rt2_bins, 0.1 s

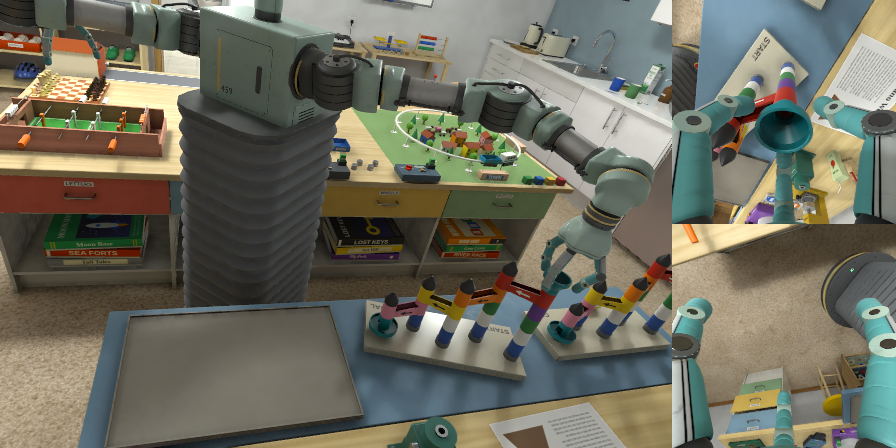R 164 -586 369, 0 0 -100, 0 100 0, 142, tips 0 -82 147, 71 41 147, -71 41 147. L 36 809 269, 1 -5 -100, -14 99 -5, 66, tips 0 41 146, 35 -20 147, -36 -21 146. Base. Camera 906 669 777, -76 -33 -55, -50 85 17

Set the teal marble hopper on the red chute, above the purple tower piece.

0 128 128 128 128 128 128 0 128 128 128 128 128 128 128 128 128 129 124 143 128 128 128 78 128 134 128 132 125 128 123 125 128 128 128 128
